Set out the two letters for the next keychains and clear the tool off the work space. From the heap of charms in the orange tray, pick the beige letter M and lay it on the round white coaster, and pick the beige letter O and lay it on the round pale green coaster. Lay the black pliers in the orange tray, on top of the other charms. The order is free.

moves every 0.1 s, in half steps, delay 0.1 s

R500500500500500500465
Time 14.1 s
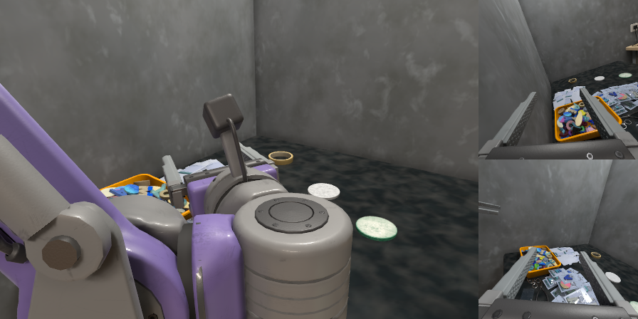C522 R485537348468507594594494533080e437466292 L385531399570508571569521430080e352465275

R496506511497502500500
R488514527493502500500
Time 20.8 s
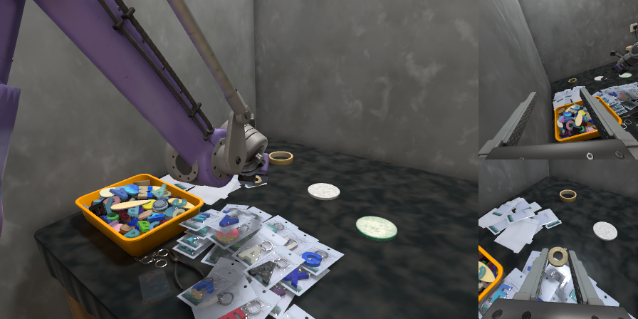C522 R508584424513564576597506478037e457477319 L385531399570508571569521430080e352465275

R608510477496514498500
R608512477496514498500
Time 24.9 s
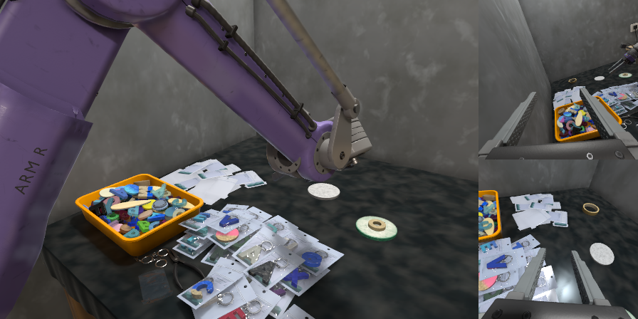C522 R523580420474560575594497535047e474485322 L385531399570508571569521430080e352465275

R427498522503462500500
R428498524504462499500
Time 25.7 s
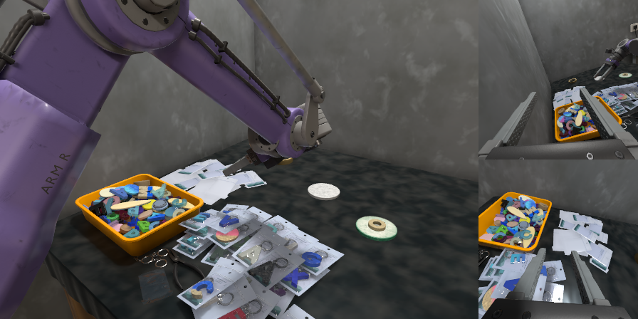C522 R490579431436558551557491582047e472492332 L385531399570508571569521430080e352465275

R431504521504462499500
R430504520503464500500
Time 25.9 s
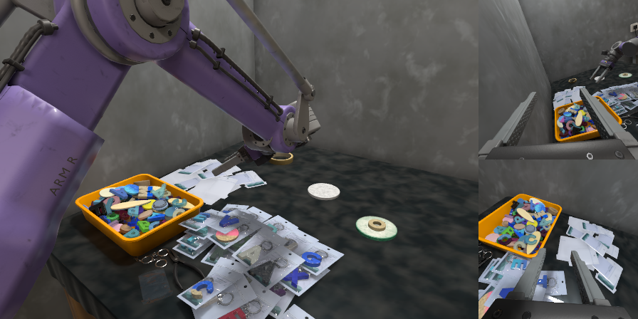C522 R482579433430557542545490589047e472494336 L385531399570508571569521430080e352465275

R430506520502464499500
R433506520503462498500
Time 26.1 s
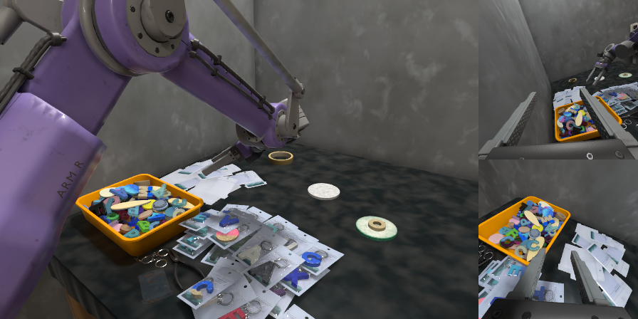C522 R475579435425557533532489594047e471497339 L385531399570508571569521430080e352465275

R433508520504462499500
R433510520504464499500
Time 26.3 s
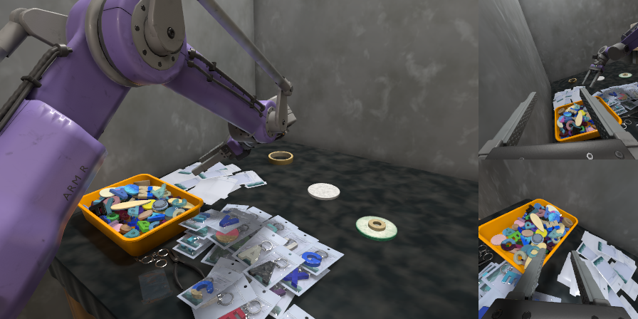C522 R467580438421558522518487597047e469501343 L385531399570508571569521430080e352465275

R434512519504464499500
R438516517504464499500
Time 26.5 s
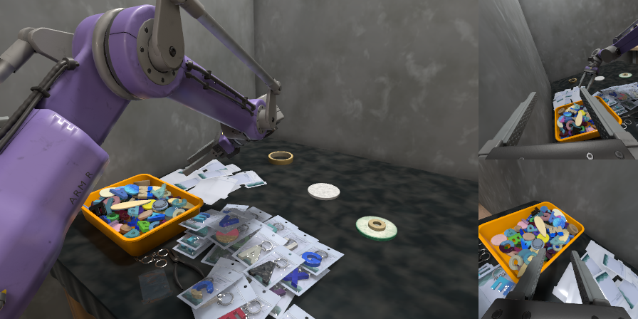C522 R460581440419558512505486599047e468506347 L385531399570508571569521430080e352465275

R440520517504464499500
R452522513503470498500
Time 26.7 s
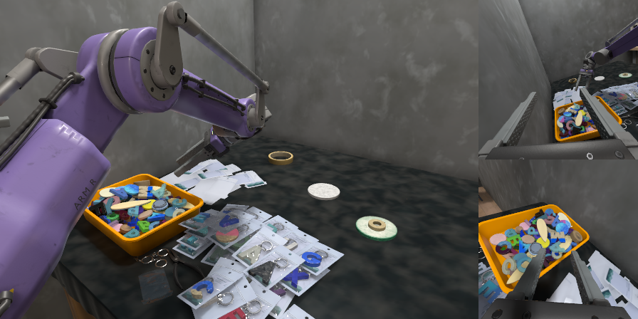C522 R453583442418558502491484598047e466511351 L385531399570508571569521430080e352465275

R468522507502478499500
R484518502500488500500
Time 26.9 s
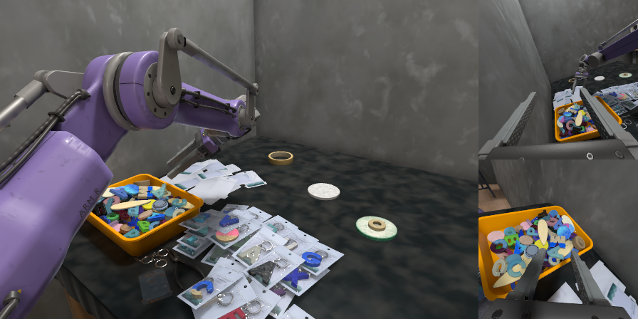C522 R448585443419559493479483596047e464518355 L385531399570508571569521430080e352465275

hold
hold
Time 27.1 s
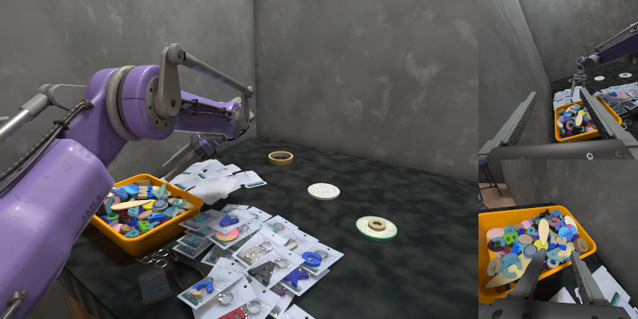C522 R446587444420559488474483595047e463521357 L385531399570508571569521430080e352465275

R500500500500500500500
hold
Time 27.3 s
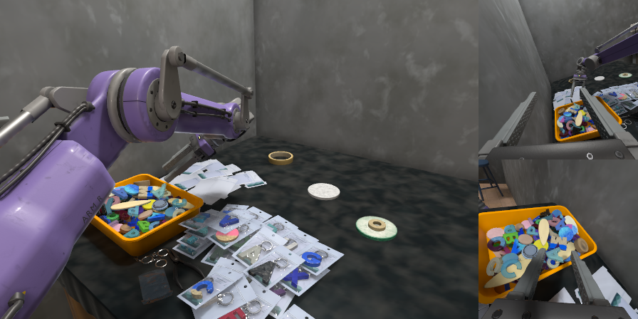C522 R445587444420559488474483595047e463522357 L385531399570508571569521430080e352465275

R492506499
R476518498502500499500
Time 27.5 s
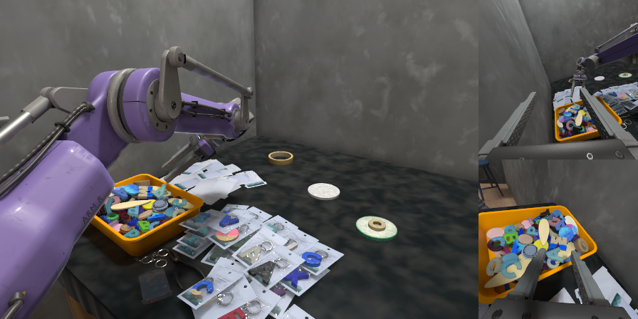C522 R445588444420559488473483595047e463522357 L385531399570508571569521430080e352465275

R458530494
R446538491
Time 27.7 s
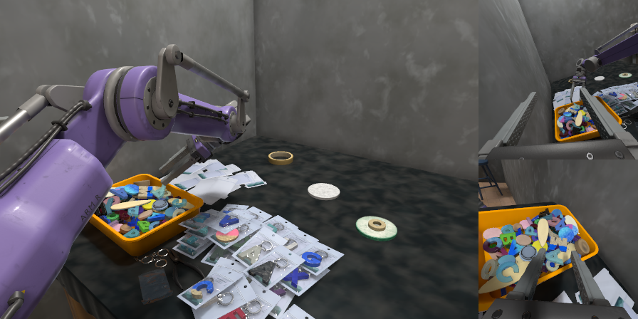C522 R442590443420559488473482595047e462521357 L385531399570508571569521430080e352465275

R448538491
R461530494
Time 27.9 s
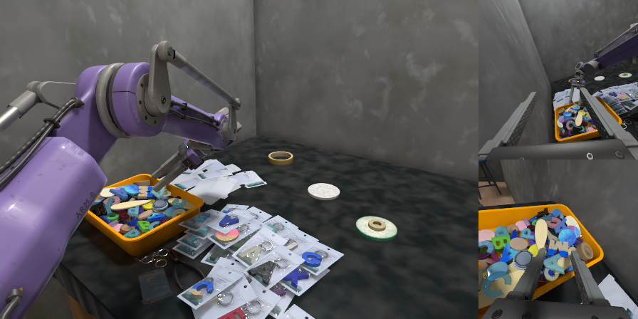C522 R437593443420559488473482595047e460520357 L385531399570508571569521430080e352465275

R475520496
R485512496
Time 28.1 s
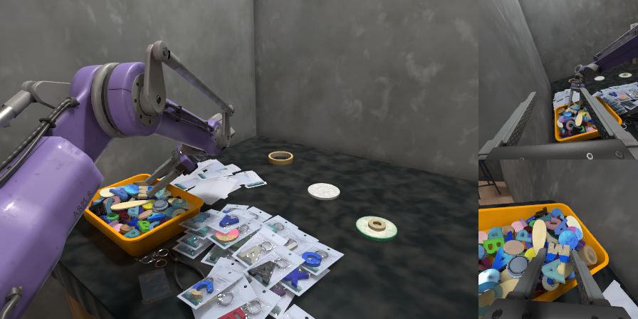C522 R432597442420559488473482595047e458520358 L385531399570508571569521430080e352465275

R492506499
hold
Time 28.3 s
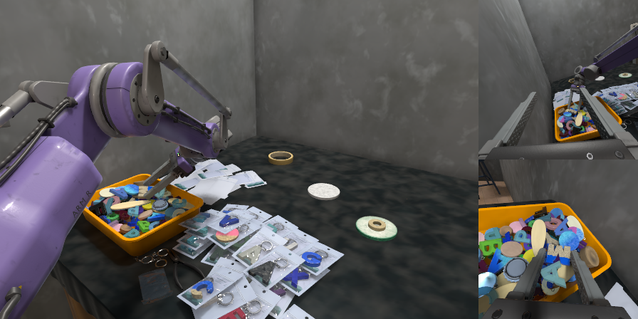C522 R431598442420559488473482595047e457520358 L385531399570508571569521430080e352465275

hold
R500500500500500500495
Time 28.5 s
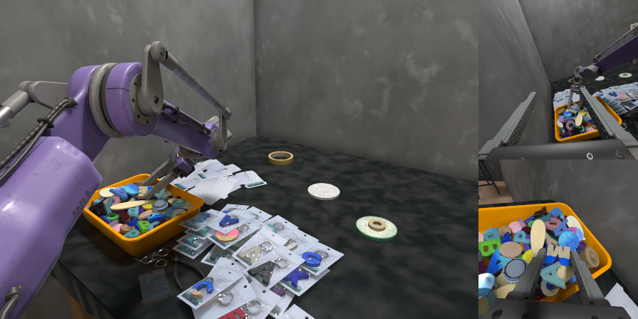C522 R431598442420559488473482595047e457520358 L385531399570508571569521430080e352465275

hold
R500500500500500500495
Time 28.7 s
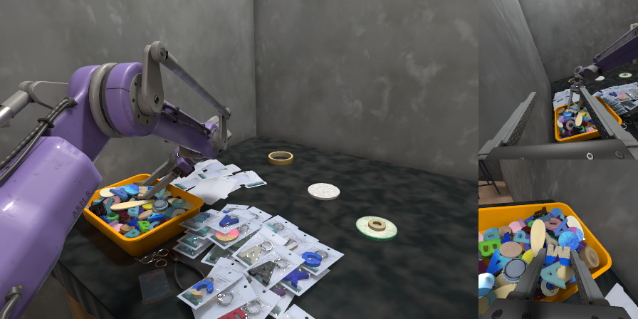C522 R431598442420559488473482595044e457520358 L385531399570508571569521430080e352465275

R500500500500500500495
hold
hold
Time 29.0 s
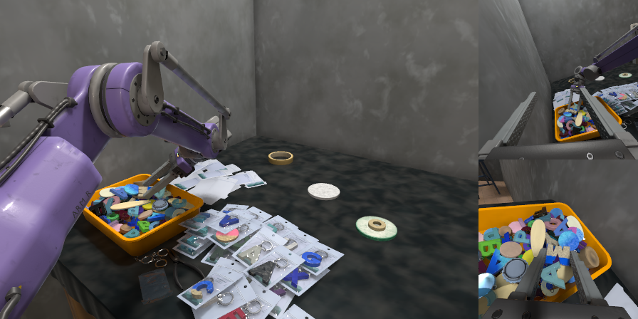C522 R431598442420559488473482595043e457520358 L385531399570508571569521430080e352465275

R500498500
R502490499
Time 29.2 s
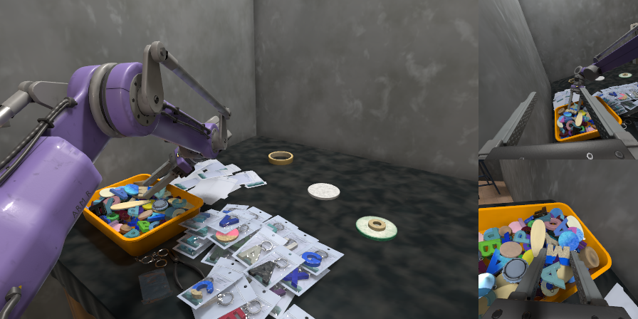C522 R431598442420559488473482595043e457520358 L385531399570508571569521430080e352465275

R502480499
R503464498
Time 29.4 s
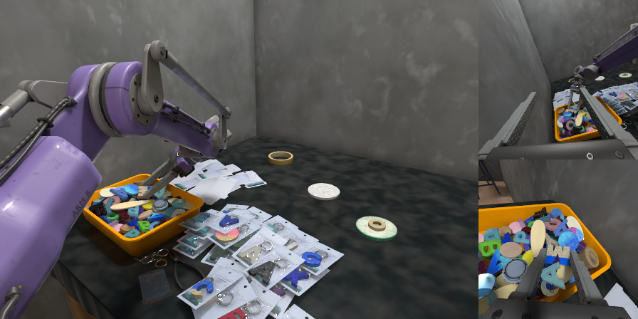C522 R431597442420559488473482595043e457519358 L385531399570508571569521430080e352465275

R503450498
R502452499
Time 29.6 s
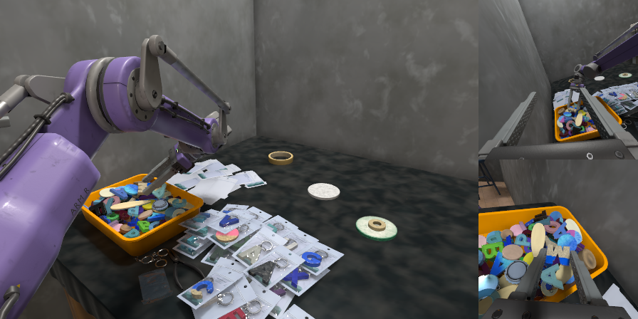C522 R431594442420559488473483595043e457517357 L385531399570508571569521430080e352465275

R500462500
R500480500
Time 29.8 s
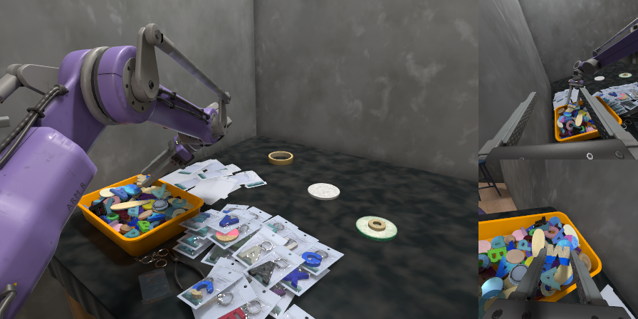C522 R431588441420559488473483595043e456514355 L385531399570508571569521430080e352465275

hold
hold
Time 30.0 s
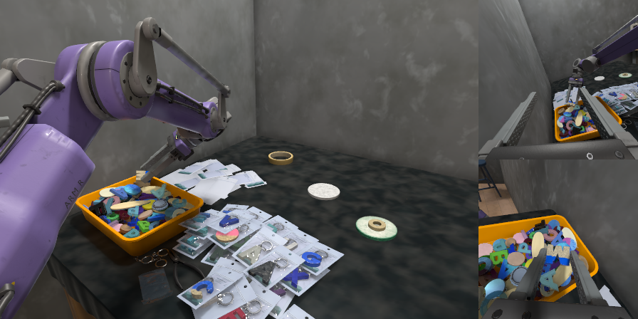C522 R431586441420559488473483595043e456513355 L385531399570508571569521430080e352465275

R514498502497508500500
R529496506497516500500
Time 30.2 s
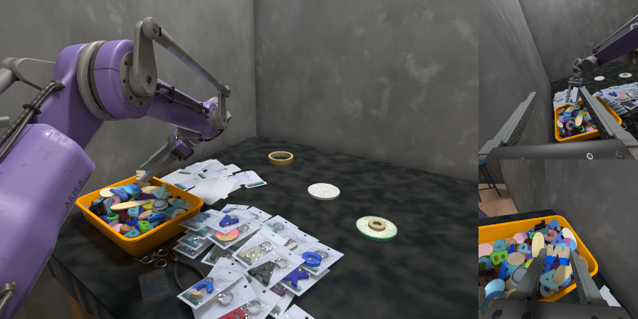C522 R431586441420559488473482595043e456513355 L385531399570508571569521430080e352465275

R546494508497524500500
R557492510494530499500
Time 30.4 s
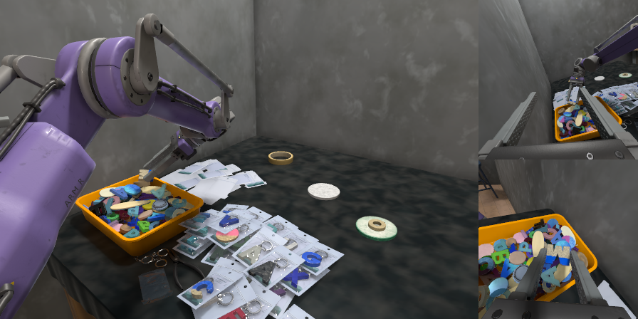C522 R434585442420559492479484596043e458512354 L385531399570508571569521430080e352465275

R563492511493536500500
R564494512493536500500
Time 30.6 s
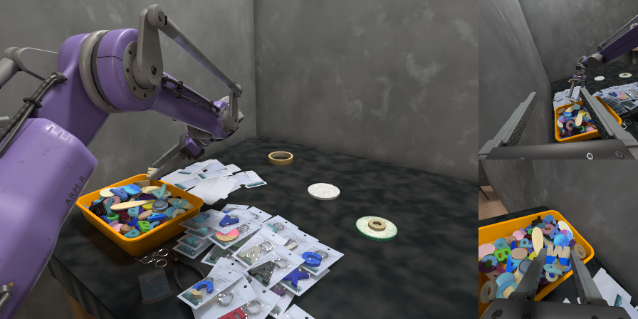C522 R440585443419559500490486598043e460509352 L385531399570508571569521430080e352465275

R566496511494536499500
R566498511494536499500
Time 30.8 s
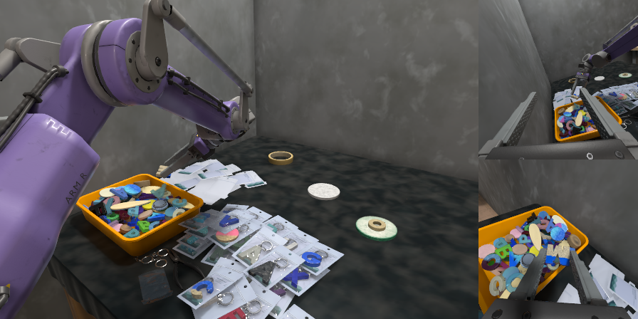C522 R447584444420559510503488599043e462507350 L385531399570508571569521430080e352465275

R567498510494536499500
R568498511493536500500
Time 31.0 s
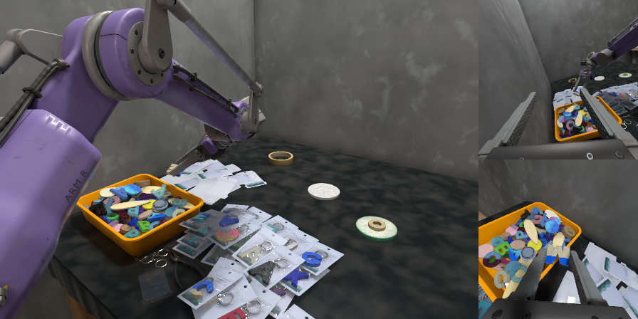C522 R453584445421559517513490599043e465505348 L385531399570508571569521430080e352465275

R568500511493536500500
R568500511493536498500
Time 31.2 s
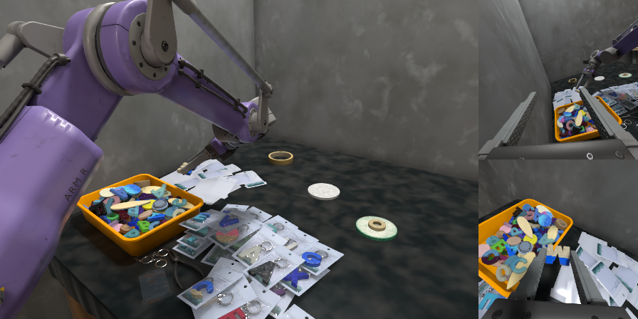C522 R462583446425560528530493595043e467503346 L385531399570508571569521430080e352465275

R568502511493536498500
R569502509494536499500
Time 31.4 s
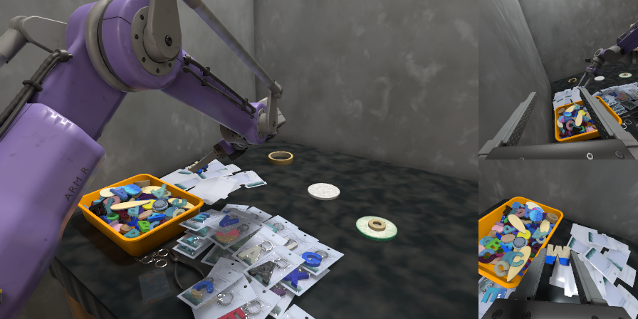C522 R469583447430561536542495590043e468501344 L385531399570508571569521430080e352465275

R569502509494536499500
R570504510493536500500
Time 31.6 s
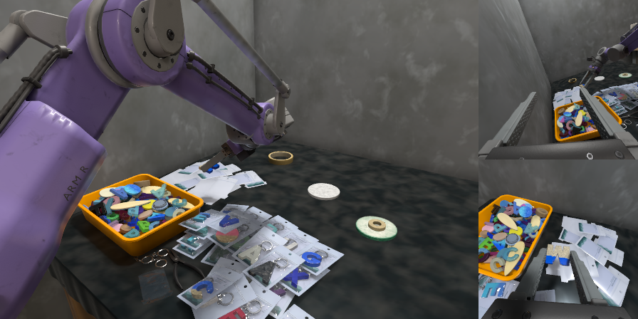C522 R477584448435562544554497584043e470500342 L385531399570508571569521430080e352465275

R570506510493536500500
R572506509494536499500
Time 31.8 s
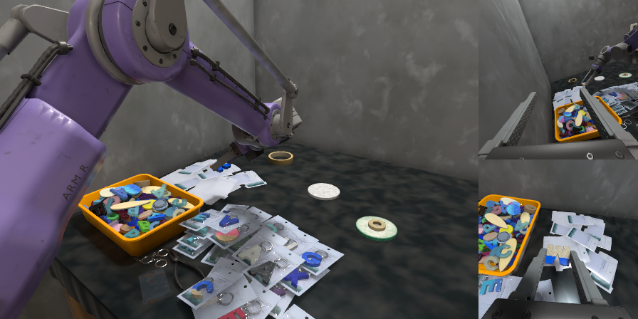C522 R484584449441563550565500576043e471499341 L385531399570508571569521430080e352465275

R569506509493536498500
R570506507493538498500
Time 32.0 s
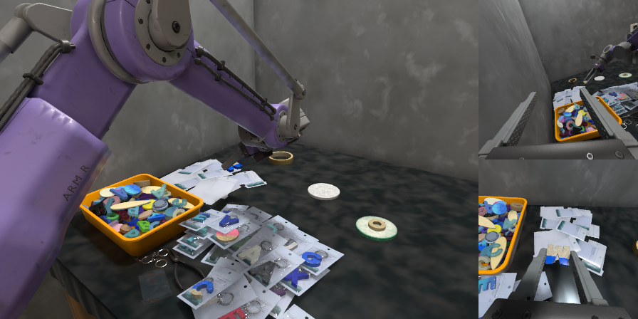C522 R492585450448564556575501567043e472499340 L385531399570508571569521430080e352465275

R570506507494538499500
R570508507494536499500
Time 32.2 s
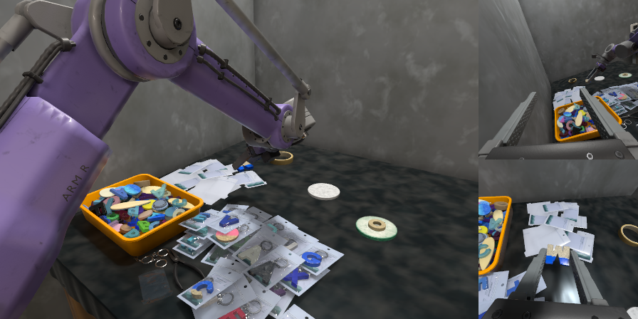C522 R500585451457566561583503555043e473498339 L385531399570508571569521430080e352465275

R570510507493536500500
R572510506493536500500
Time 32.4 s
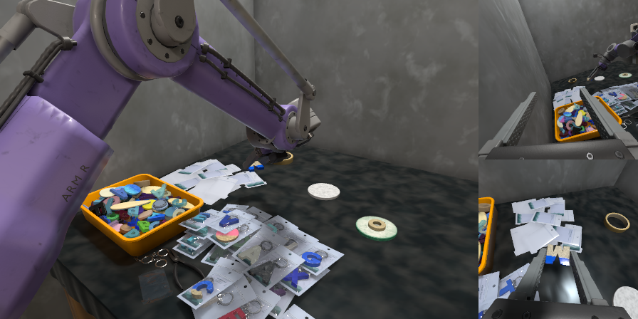C522 R508586451466568565590504544043e474498338 L385531399570508571569521430080e352465275

R570510507493536498500
R570510507493536498500
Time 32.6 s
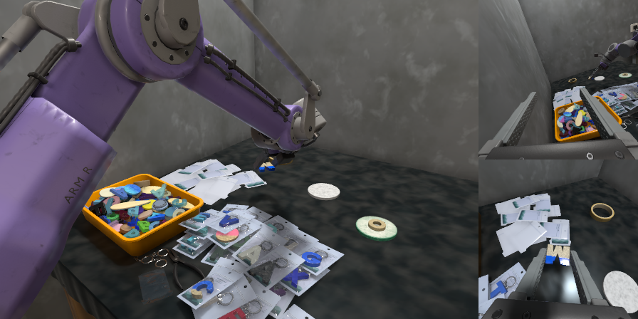C522 R515587452474569567595505531043e475499338 L385531399570508571569521430080e352465275

R571512505494536499500
R572512503494536499500
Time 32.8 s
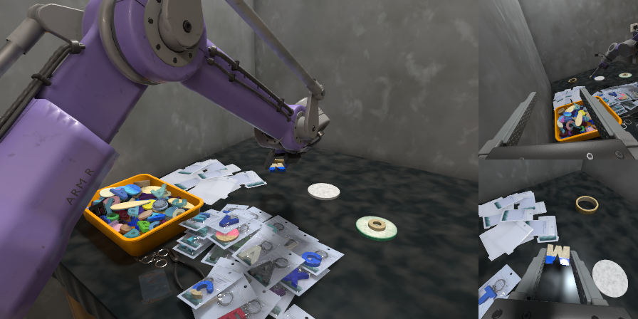C522 R523588453484571568598505518043e476499338 L385531399570508571569521430080e352465275

R571514505493538500500
R570518503492538499500
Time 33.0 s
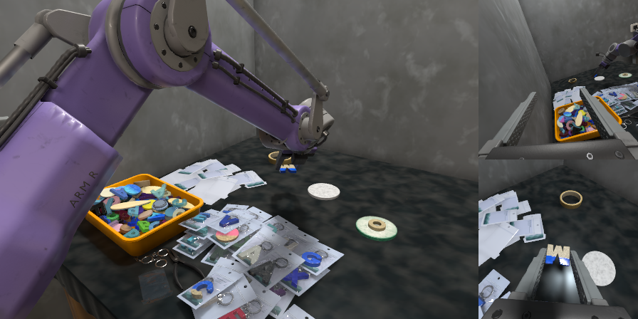C522 R531590453493573568600506504043e477501338 L385531399570508571569521430080e352465275

R571522505493536498500
R572526503494534499500
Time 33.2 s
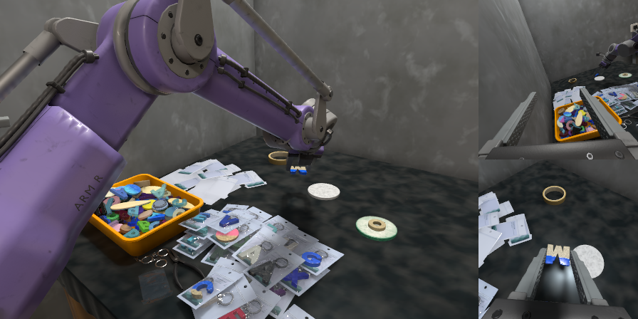C522 R539592453502575566599506490043e478503339 L385531399570508571569521430080e352465275

R570542503494528499500
R564554502496518498500
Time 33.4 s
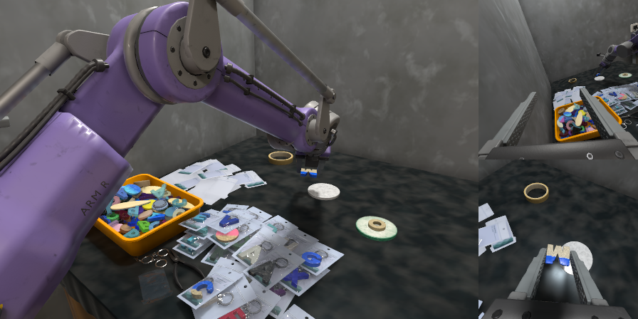C522 R544594454509576564598505480043e480506341 L385531399570508571569521430080e352465275

R542552503499510498500
R520540500
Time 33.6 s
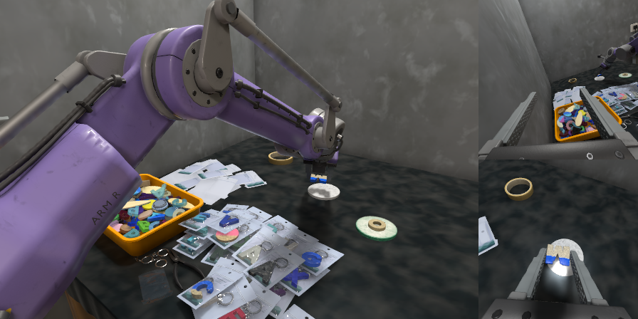C522 R553600454516577562595504470043e483512343 L385531399570508571569521430080e352465275

R504526499
R502516499
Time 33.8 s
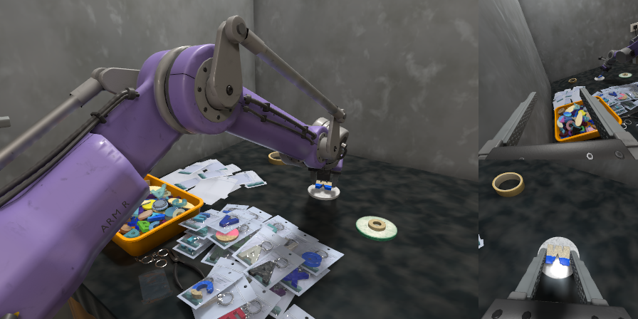C522 R556605454517577561595504468043e485516344 L385531399570508571569521430080e352465275

R500508500
hold
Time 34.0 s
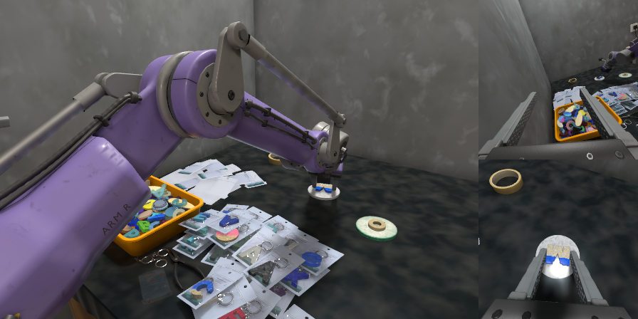C522 R556607454517577561595504468043e485517344 L385531399570508571569521430080e352465275

hold
R500502500498500501510
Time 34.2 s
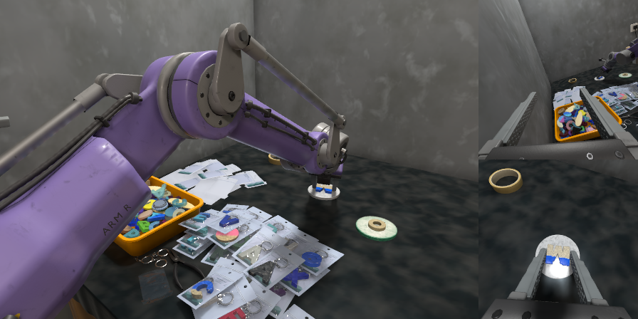C522 R556607454517577561595504468043e485517344 L385531399570508571569521430080e352465275

hold
hold
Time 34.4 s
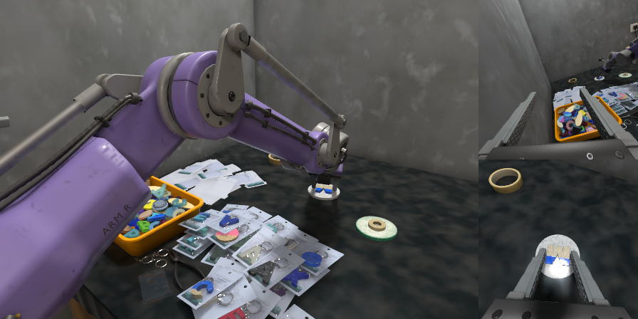C522 R556607454517577561595504468046e485517344 L385531399570508571569521430080e352465275

hold
R499490498
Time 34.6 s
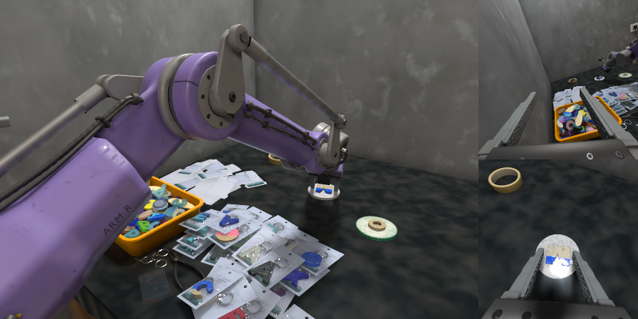C522 R556607454517578561595504468053e485517344 L385531399570508571569521430080e352465275

R498474494
R492452483500498500500
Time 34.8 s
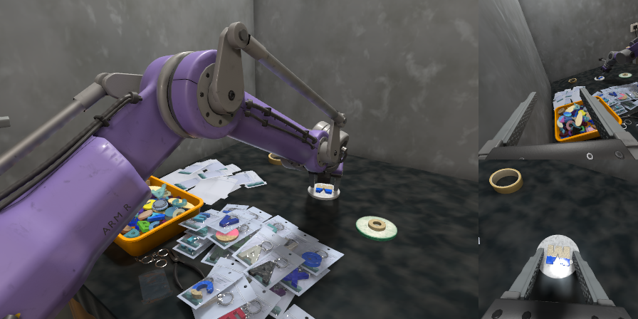C522 R556606454517578561595504468053e485517344 L385531399570508571569521430080e352465275

R484432472
R470426460500494500500
